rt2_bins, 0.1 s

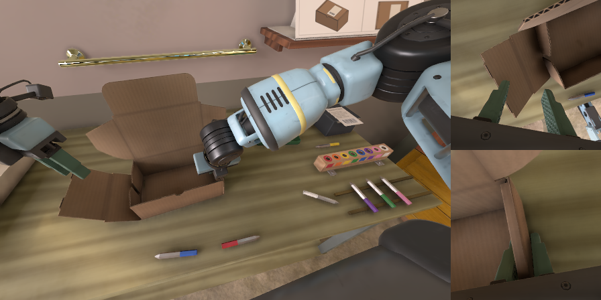R 535 -82 22, 42 1 -91, 3 -100 1, 16. L 514 220 159, -3 -19 -98, -54 -83 18, 47. Base. Head -17 46. Camera 225 -24 430, 67 -20 -72, -29 -96 0

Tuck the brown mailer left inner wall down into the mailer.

0 128 128 128 128 128 128 217 129 141 124 117 135 154 167 128 128 128 128 128
